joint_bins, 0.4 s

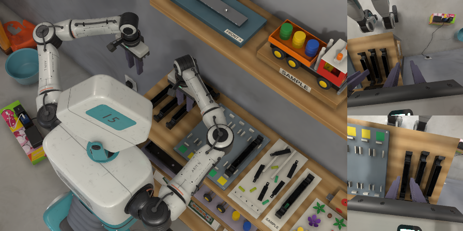R joints 94 -1 -88 68 93 -94 -113, 483 56 54, 0 0 -100, -4 100 0, 34. L joints 106 56 -89 104 103 -102 50, 439 276 131, 0 0 -100, -2 100 0, 36. Torso joints 246. Base. Camera -254 -656 1734, 35 37 -86, 70 -71 -2

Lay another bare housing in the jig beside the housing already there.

120 128 124 130 122 134 129 68 128 128 128 128 128 128 128 72 128 128 128 128
